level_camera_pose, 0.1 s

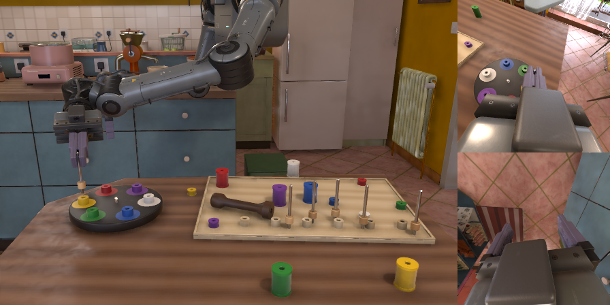R -484 451 1628, 0 100 0, -28 0 96, 94. L -300 268 778, 23 44 -87, -97 0 -26, 5. Base. Camera 1247, 0 31 95, 100 1 0
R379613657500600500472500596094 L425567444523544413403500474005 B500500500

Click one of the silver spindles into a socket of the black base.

L425570445523544413403500474000
